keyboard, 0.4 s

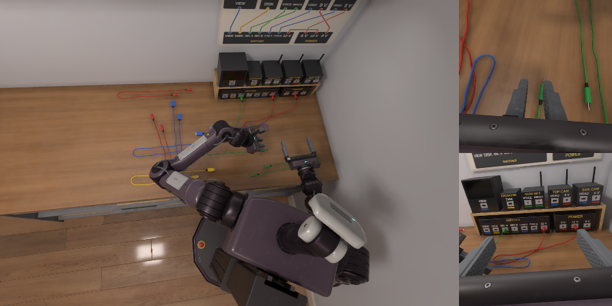R 419 959 395, -19 9 98, 98 0 19, 110. L 290 1068 425, 69 71 18, 24 1 -97, 20. Base. Camera 1149, 12 94 32, 99 -12 0

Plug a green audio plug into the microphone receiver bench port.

L> d10 f22 s10 e6
